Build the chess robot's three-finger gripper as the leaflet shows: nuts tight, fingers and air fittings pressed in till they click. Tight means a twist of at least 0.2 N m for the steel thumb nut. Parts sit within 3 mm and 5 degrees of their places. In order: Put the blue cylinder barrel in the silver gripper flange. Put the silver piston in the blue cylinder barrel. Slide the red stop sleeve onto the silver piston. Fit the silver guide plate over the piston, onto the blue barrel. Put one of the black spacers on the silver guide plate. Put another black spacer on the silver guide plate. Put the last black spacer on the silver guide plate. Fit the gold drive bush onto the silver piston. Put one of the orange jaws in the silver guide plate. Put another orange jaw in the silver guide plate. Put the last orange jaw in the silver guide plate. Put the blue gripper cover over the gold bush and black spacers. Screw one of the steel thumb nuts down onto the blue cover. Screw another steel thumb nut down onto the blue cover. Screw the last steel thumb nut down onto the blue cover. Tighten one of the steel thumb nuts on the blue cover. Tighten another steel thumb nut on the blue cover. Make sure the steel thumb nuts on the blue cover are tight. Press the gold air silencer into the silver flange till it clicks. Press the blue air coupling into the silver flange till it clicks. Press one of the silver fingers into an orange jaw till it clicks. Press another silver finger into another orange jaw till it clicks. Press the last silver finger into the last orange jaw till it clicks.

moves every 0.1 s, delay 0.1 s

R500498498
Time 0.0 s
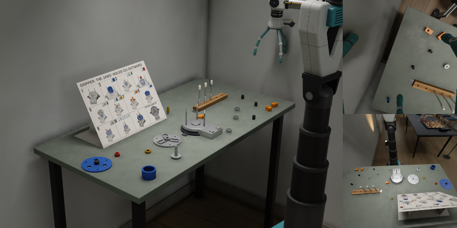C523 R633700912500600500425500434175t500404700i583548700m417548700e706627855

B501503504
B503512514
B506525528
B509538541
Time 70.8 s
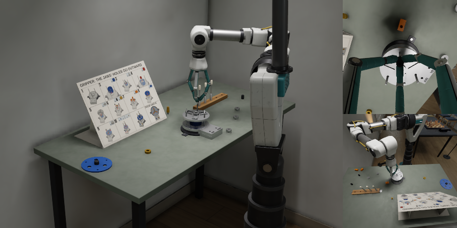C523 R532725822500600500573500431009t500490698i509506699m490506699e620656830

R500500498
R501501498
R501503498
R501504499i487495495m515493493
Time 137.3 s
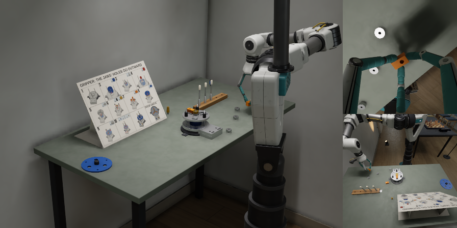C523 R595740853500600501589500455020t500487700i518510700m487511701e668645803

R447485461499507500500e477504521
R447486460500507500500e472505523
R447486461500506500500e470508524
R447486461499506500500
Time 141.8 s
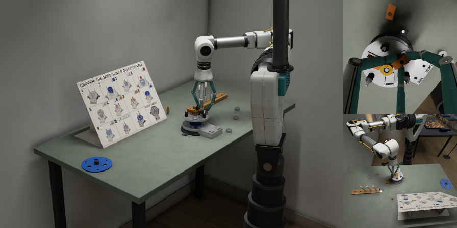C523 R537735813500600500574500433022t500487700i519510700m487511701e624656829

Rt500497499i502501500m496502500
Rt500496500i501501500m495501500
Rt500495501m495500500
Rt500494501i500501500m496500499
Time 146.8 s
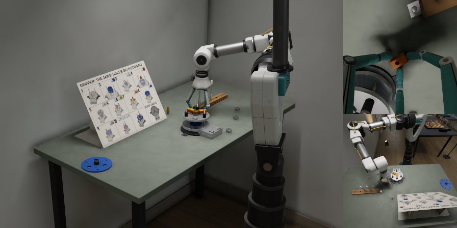C523 R537753838500600500600500499032t500476701i518510700m480511701e623658829

Rt500504500m504498500
Rt500506500m505497500
Rt500506499m505497499
Rt500506499m505497499
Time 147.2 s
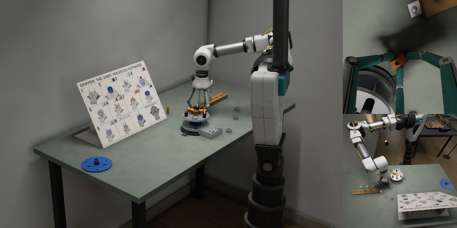C523 R537753838500600500600500499025t500481701i518510700m485509701e623658829

Rt500506499m506497499
Rt500506499m506496499
Rt500506499i498499499
Rt500507498
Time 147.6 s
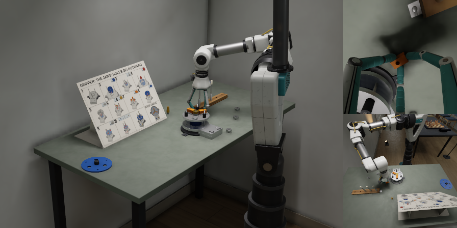C523 R537753838500600500600500499022t500485701i518510700m487509701e623658829

Rt500508497i497499498
R501496500t500508497i496498498
R502490503
R503487509
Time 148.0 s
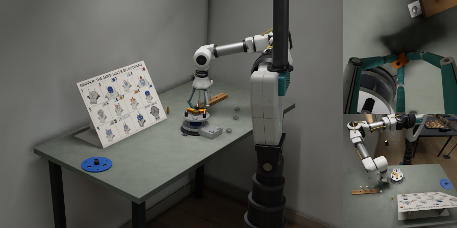C523 R537753838500600500600500499021t500487700i518511699m487510702e623658829

R505487518
R506494521
R506501519
R505505513
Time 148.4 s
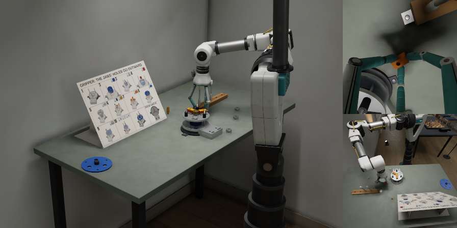C523 R538750843500600500600500499021t500487700i517511699m487510702e624657829

hold
hold
hold
hold
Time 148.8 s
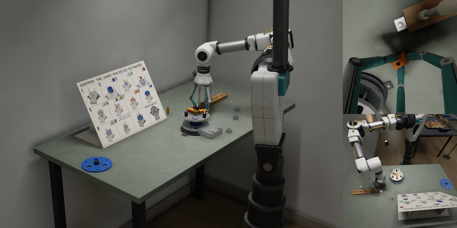C523 R539751846500600500600500499021t500487700i517511699m487510702e624657829

R500500498
R500501498
R500502498
R500503499
R501503499
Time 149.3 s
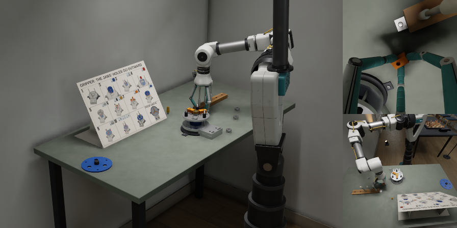C523 R539752846500600500600500499021t500487700i517511699m487510702e624657829

R501503499
R501502499
hold
hold
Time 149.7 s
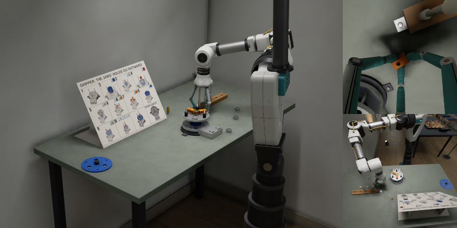C523 R539753846500600500600500499021t500487700i518511699m487510702e624657829

hold
Rt500497499i504503500m497502500
Ri504502500m497502499
Ri504502500
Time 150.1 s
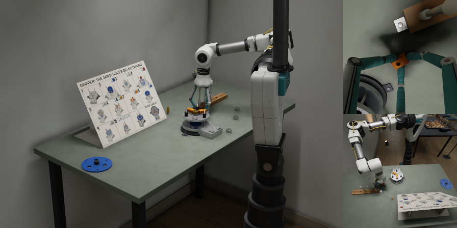C523 R539754846500600500600500499024t500486699i519512699m486511702e624657829

Rt500497500m496502500
Rt500496500m496501499
Rt500495500m496500499
Rt500495500i501500501m496500499
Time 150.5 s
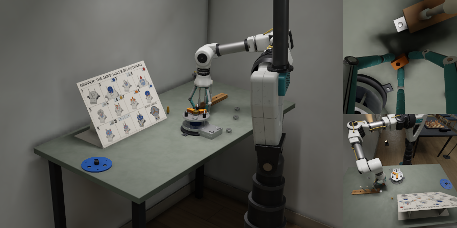C523 R539754846500600500600500499032t500481699i522514699m482513701e624657829

Rt500495500m496501499
Rt500495500
hold
Rm499500500
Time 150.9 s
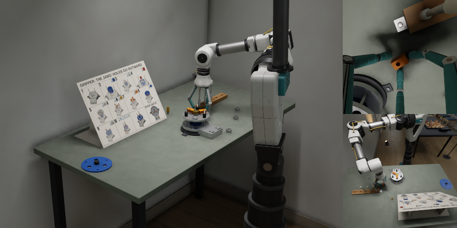C523 R539754846500600500600500499040t500474699i523514700m478514699e624657829

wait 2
R500497498t500502500i496497499m503498499
R500496498500502500500t500506499i491494498m508495498
R500494499500514500500t500501500i497498499m502498500
R501493499500528500500i503502501m498501501
R501492499500539500500t500497501
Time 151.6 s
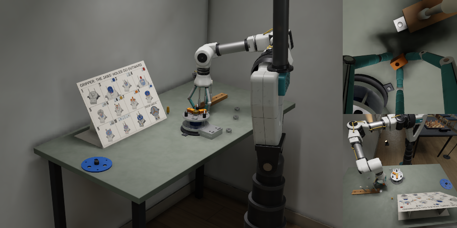C523 R539753846500600500600500494028t500478699i517510698m482510698e624657829

R501490499500543500500
R500489499500544500500
R500489499500544500500
R500489498500544500500
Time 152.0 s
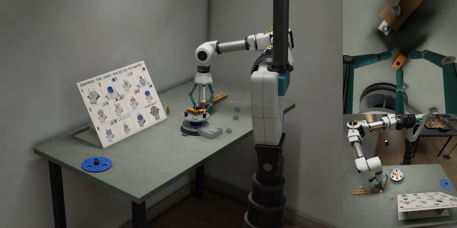C523 R539751846500600500586500449037t500475700i522513700m479512699e625657829

R500490498500542500500
R500492498500530500500
R500495499
hold
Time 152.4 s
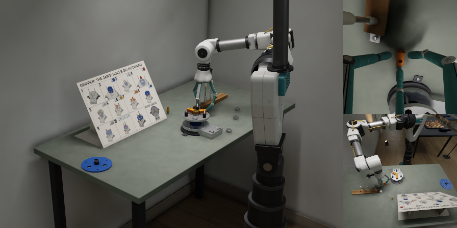C523 R539748846500600500552500415037t500475700i522513700m479512699e625656829

hold
hold
R500506496500498500500t500499500i501501500m499501500
R500512494501497500500
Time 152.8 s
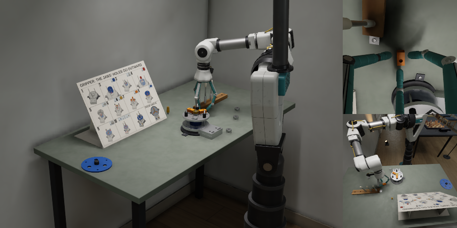C523 R539747846500600500549500413037t500475700i522513700m479512699e625656829

R500516494m499501500
R500515496
R501510497
R501504498500500500500
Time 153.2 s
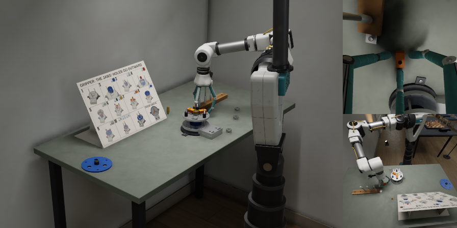C523 R539753845500600501551500414040t500474700i523514700m478513699e624657829

hold
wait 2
Rt500503501i497498501m504497500
Rt500502501
Rt500502501m504497500
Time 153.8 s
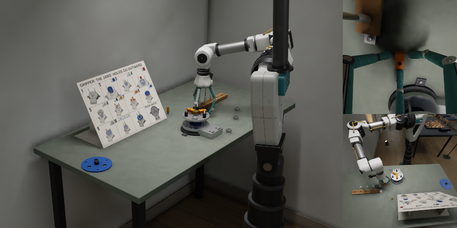C523 R539754845500600500551500414038t500474700i522513700m478513699e624657829

Rt500503501i497498501m502499500
Ri496498500
Rt500505500i496497500
Rt500506499i495497499
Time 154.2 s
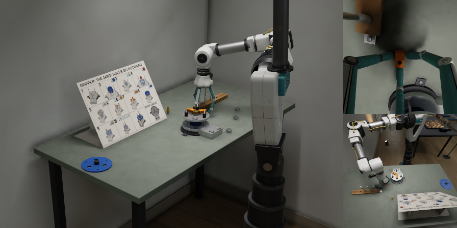C523 R539754845500600500551500414029t500478701i518511701m482510699e624657829

Rt500506499i495497499
Rt500505499i495497499
Rt500505500
Ri496497500m501500500
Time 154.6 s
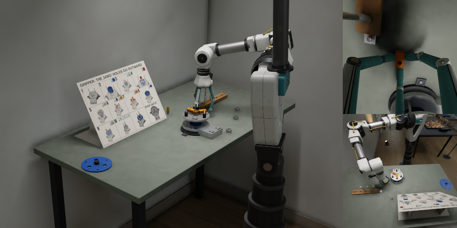C523 R539754845500600500551500414022t500484701i514509701m482510700e624657829

Rt500505500m502499500
Rt500507499m503499500
Rt500508498m503498500
R500494499t500508498m504497499
R500486499
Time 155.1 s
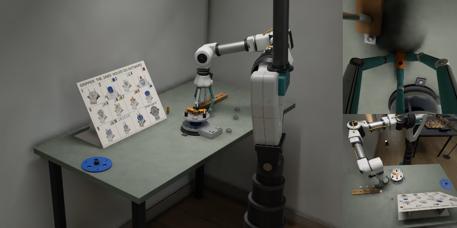C523 R539753845500600500551500414021t500486702i513510702m482511700e624657829

R500473498
R500459496
R499449491500499500500
R497445484500497500500
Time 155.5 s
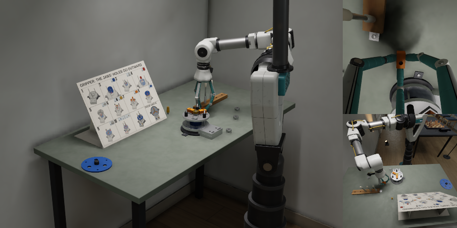C523 R539744845500600500551500414021t500487701i513510702m483511700e625656829

R495447473500495500500
R493453463500492499500
R491463453500489499500
R488473446499487499500
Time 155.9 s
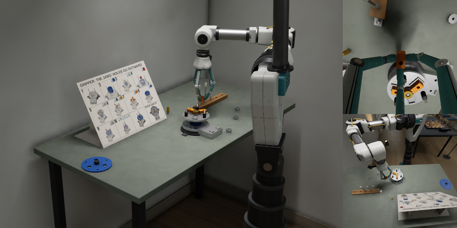C523 R536727836500600501557501418021t500487701i513510702m483511700e626654829

R487482441499486500500
R488490439499485500500
R488498441500486500500
R489507445500487500500e475508504
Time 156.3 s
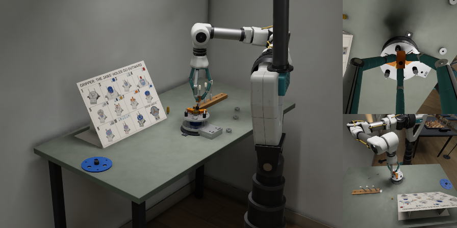C523 R532721816500600500570501428021t500487701i513510702m483511700e620656830

R491515455500491500500e480506503
R495519470499494500500
R498518484
R500511493
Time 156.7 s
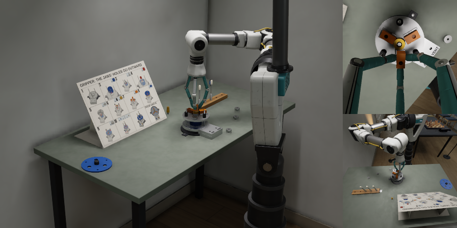C523 R529727802500600501577500436021t500487701i513510702m483511700e612659831

hold
hold
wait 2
R499500499500498500500
R498501499500497500500
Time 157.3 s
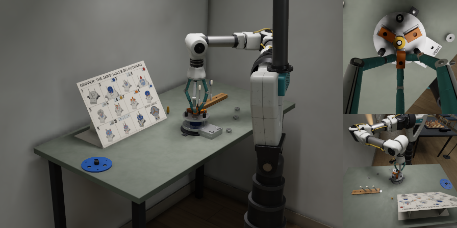C523 R528729801500600500577500436021t500487701i513510702m483511700e612659831

R498502499
R500503499
R501504499
R501505499
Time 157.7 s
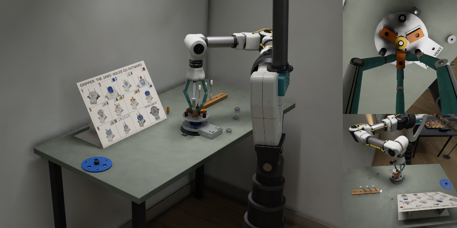C523 R528730802500600500579500438021t500487701i513510702m483511700e611660832

R500505499
R500505499
R501505498
R501505498
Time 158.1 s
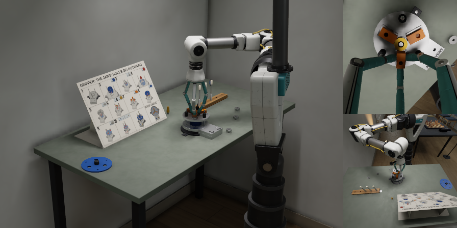C523 R528732802500600500579500438021t500487701i513510702m483511700e611660831

R501505499
R500504499
R500504499
R500504498
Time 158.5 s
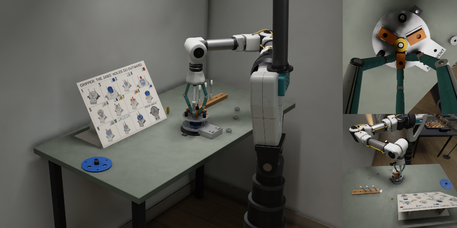C523 R528734802500600500579500438021t500487701i513510702m483511700e611660831

hold
R501501499
hold
hold
Rt500497499i504502500m496503500
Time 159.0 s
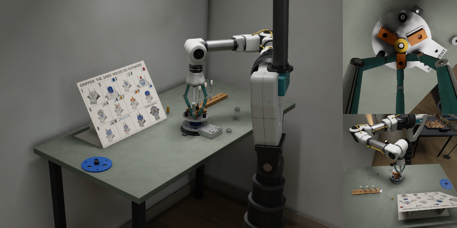C523 R528735802500600500579500438020t500487701i513510702m483511700e611661831

Rm496502500
Rm496502500
Rt500497499i505502500m498501500
Rt500496500i507503501
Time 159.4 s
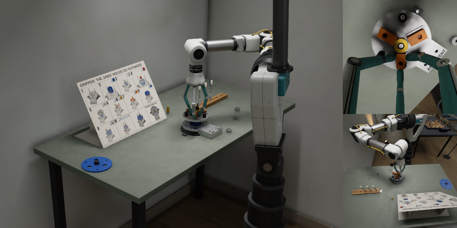C523 R528735802500600500579500438027t500484700i515511701m479513700e611661831

Rt500496500
Rt500496500i504501499
Rt500496500i503500499m499500500
hold
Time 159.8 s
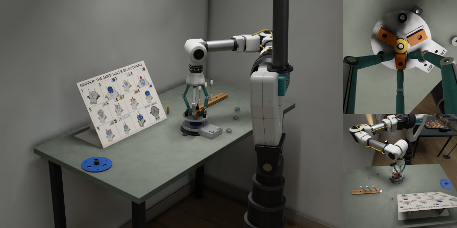C523 R528736802500600500579500438036t500479700i522514701m478513700e611661831

Rt500496500i500499499
Ri500500499
Rt500497500i500500499
Rt500499499
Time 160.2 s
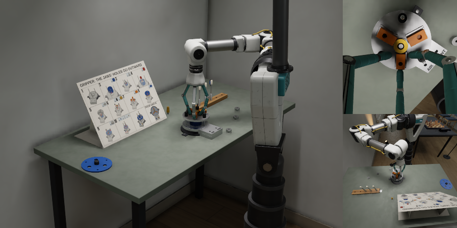C523 R528736802500600500579500438040t500474700i523514700m477514700e611661831

hold
Rt500501500i499499500m501499500
R500497498t500501500
R500492498
R500483498
R495476494
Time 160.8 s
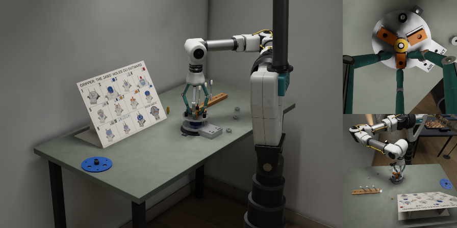C523 R528734802500600500579500438038t500475699i522513700m478513700e611661831

R484473485
R470479474
R457491465
R451502459
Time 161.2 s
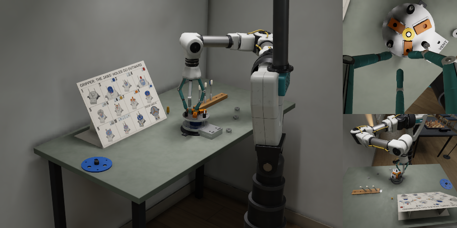C523 R521727796500600500579500438038t500475699i522513700m478513700e604661832

R448508457
R448510456
R448510456
R448510456e437511478
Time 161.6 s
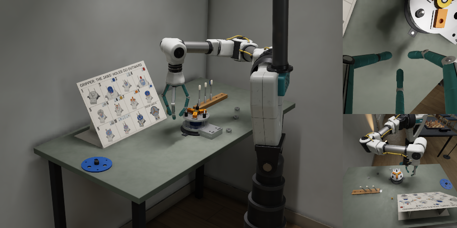C523 R503730783501600500579499438038t500475699i522513700m478513700e580668830

R448510456
R448510456
R448511457
R448510457
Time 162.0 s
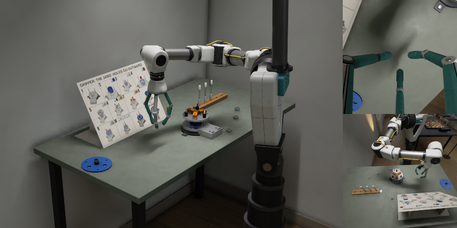C523 R485733768501600500579499438038t500475699i522513700m478513700e558671821

R448510457
R448510456
R448510456
R448510456
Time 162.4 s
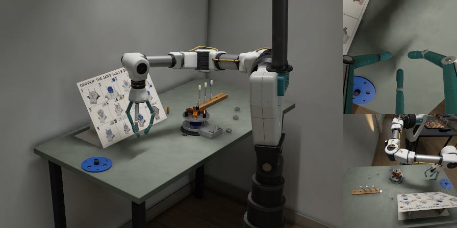C523 R466737754501600500579499438038t500475699i522513700m478513700e539674808

R448510457
R448510457
R448510457
R449510457
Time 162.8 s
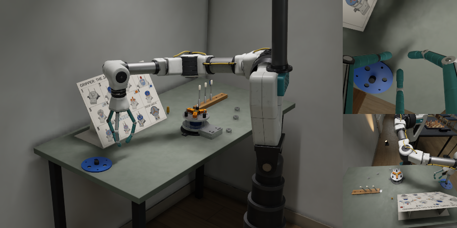C523 R448741740501600500579499438038t500475699i522513700m478513700e523675791

R450510458
R456511463
R466513471
R479512482
